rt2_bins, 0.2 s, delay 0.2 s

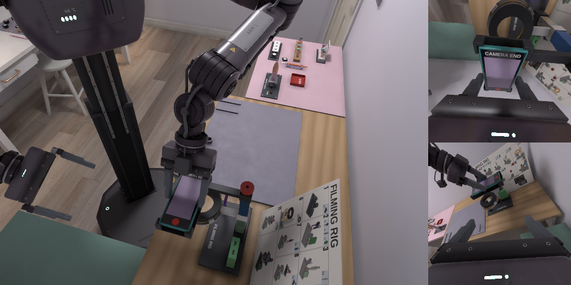R 381 -165 291, 50 71 -50, 60 -70 -39, 110. L 505 39 277, 35 -33 -87, 73 68 4, 70. Base. Camera 807 -78 833, -56 35 -75, 50 86 3

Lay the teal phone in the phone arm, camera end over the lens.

0 128 128 128 128 128 128 0 127 128 129 128 128 128 57 128 128 128
